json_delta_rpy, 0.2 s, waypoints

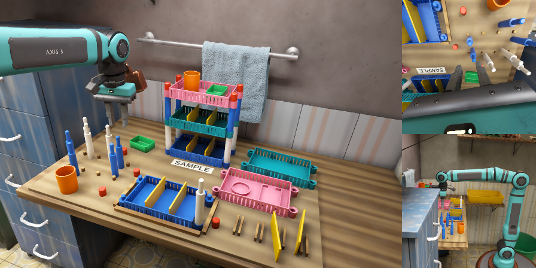R 594 83 192, 0 -1 -100, -41 91 -1, 32. Camera 111 -514 563, 75 46 -48, 55 -84 5

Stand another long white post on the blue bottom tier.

{"arm": {"position": {"x": 11.3, "y": 60.3, "z": -5.8}, "rotation": {"roll": 0.5, "pitch": 0.0, "yaw": 0.0}}}
